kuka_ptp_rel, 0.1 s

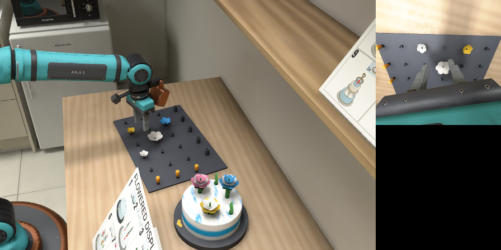R joints -19 -2 106 0 75 -16, 603 182 122, 1 0 -100, -57 82 -1, 45. Camera 670 -948 982, 7 79 -61, 100 -8 1

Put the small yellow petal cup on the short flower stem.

PTP_REL {A1 -1.90, A2 0.06, A3 1.06, A4 -0.01, A5 -1.00, A6 2.62}
